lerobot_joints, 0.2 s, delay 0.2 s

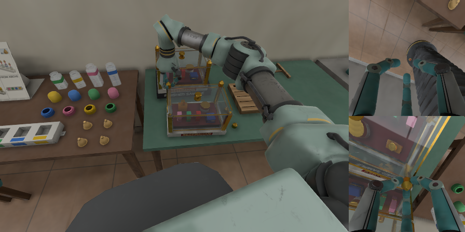R joints 83 24 -80 63 -136 114 112, 623 -191 171, 0 0 -100, 38 92 0, 19, tips 0 -18 146, 15 9 146, -16 8 146. L joints 122 78 -106 138 -114 116 -27, 299 344 272, 0 0 -100, 67 -74 0, 34, tips 0 25 146, 21 -13 147, -22 -13 147. Torso joints 407. Base. Camera 94 -26 635, 58 -21 -79, -34 -94 0
{"right_j1.pos": 83.4, "right_j2.pos": 24.0, "right_j3.pos": -80.4, "right_j4.pos": 62.7, "right_j5.pos": -136.4, "right_j6.pos": 114.4, "right_j7.pos": 112.5, "right_grip.pos": 14, "right_thumb_x.pos": 0.0, "right_thumb_y.pos": -17.5, "right_thumb_z.pos": 145.7, "right_index_x.pos": 15.3, "right_index_y.pos": 8.6, "right_index_z.pos": 146.0, "right_middle_x.pos": -16.0, "right_middle_y.pos": 8.0, "right_middle_z.pos": 145.9, "left_j1.pos": 121.5, "left_j2.pos": 78.3, "left_j3.pos": -106.5, "left_j4.pos": 138.3, "left_j5.pos": -114.1, "left_j6.pos": 116.4, "left_j7.pos": -26.9, "left_grip.pos": 24, "left_thumb_x.pos": 0.0, "left_thumb_y.pos": 25.2, "left_thumb_z.pos": 146.3, "left_index_x.pos": 21.5, "left_index_y.pos": -12.6, "left_index_z.pos": 146.8, "left_middle_x.pos": -21.8, "left_middle_y.pos": -12.9, "left_middle_z.pos": 146.7, "t1.pos": 406.7, "forward.pos": 0.0, "left.pos": 0.0, "turn_left.pos": 0.0}

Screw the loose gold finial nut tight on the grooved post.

{"right_j1.pos": 80.3, "right_j2.pos": 23.2, "right_j3.pos": -73.1, "right_j4.pos": 62.4, "right_j5.pos": -145.0, "right_j6.pos": 120.1, "right_j7.pos": 158.7, "right_grip.pos": 3, "right_thumb_x.pos": 0.0, "right_thumb_y.pos": -8.3, "right_thumb_z.pos": 141.5, "right_index_x.pos": -0.1, "right_index_y.pos": 3.4, "right_index_z.pos": 138.2, "right_middle_x.pos": -2.0, "right_middle_y.pos": 0.0, "right_middle_z.pos": 138.2, "left_j1.pos": 121.5, "left_j2.pos": 78.3, "left_j3.pos": -106.5, "left_j4.pos": 138.3, "left_j5.pos": -114.1, "left_j6.pos": 116.4, "left_j7.pos": -26.9, "left_grip.pos": 24, "left_thumb_x.pos": 0.0, "left_thumb_y.pos": 25.3, "left_thumb_z.pos": 146.2, "left_index_x.pos": 21.4, "left_index_y.pos": -12.6, "left_index_z.pos": 146.9, "left_middle_x.pos": -21.7, "left_middle_y.pos": -12.9, "left_middle_z.pos": 146.7, "t1.pos": 406.7, "forward.pos": 0.1, "left.pos": 0.2, "turn_left.pos": 0.0}
